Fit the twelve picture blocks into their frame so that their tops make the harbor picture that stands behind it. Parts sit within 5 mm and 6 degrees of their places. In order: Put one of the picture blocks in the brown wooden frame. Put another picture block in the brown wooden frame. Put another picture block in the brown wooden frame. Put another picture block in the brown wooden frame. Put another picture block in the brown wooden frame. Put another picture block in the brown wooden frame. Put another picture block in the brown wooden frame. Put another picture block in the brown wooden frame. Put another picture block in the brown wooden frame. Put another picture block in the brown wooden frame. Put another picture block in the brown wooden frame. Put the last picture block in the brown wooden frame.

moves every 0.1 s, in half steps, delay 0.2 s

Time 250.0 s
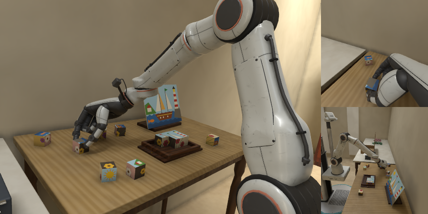C512 R441576434468585458420500561025t522534676i522599678m509562605r486557593l470556584e540475368

Rt500498500i500501500m500500501r500500501l500500501
Rt500505499i500495499m500500502r500500501l500500501
Rt501514497i501487497m500501498r500501497l500501498
R502494499t502521495i503480495m500500495r500500496l501501496
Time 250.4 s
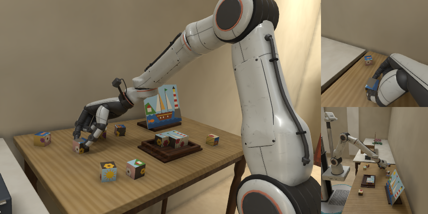C512 R441576434468585458420500561020t521537676i522596677m509561603r486557592l470555584e540475368

R503480500503502503500m500500495r500500496l501501496
R506464501507502505500t502520495i503480495m500500496r500500496l501501497
R515440506509508508500m500500496r500501496l501501497
R526428513510516510500m500500496r500501496l500501497
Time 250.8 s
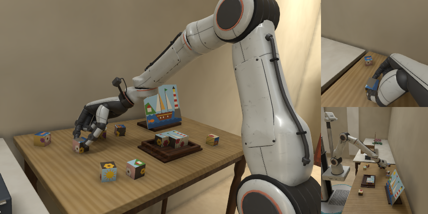C512 R441575434467585459421499561018t522539676i523594677m509562599r486557589l470557580e540475367

R538440521509524511500m500500496r500501496l500501497
R546466525505528509500m500500496r500501496l500501497
R549484530503530507500m500501496l500501497
R552490530503532507500r499502498
